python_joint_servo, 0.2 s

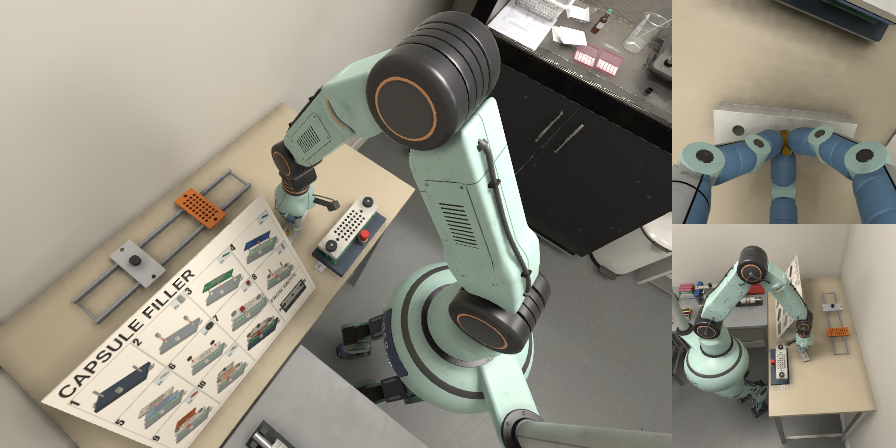R joints 49 31 119 10 27 -92, 267 -325 44, 0 0 -100, 83 56 0, 5, tips 0 -10 147, 10 6 147, -8 4 148. Torso joints 303. Base. Camera 335 93 812, -19 -45 -87, -98 17 13
arm.servo_j([0.857, 0.535, 2.078, 0.175, 0.467, -1.607])
arm.gripper.move(0.005)
arm.move_thumb(0.000, -0.010, 0.147)
arm.move_index(0.010, 0.006, 0.147)
arm.move_middle(-0.008, 0.004, 0.148)
torso.move(0.303)
base.move(0.000, 0.000, 0.000)

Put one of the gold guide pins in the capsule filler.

arm.servo_j([0.857, 0.536, 2.078, 0.175, 0.466, -1.607])
arm.gripper.move(0.000)
arm.move_thumb(0.000, -0.001, 0.142)
arm.move_index(0.000, 0.000, 0.140)
arm.move_middle(0.003, -0.002, 0.140)
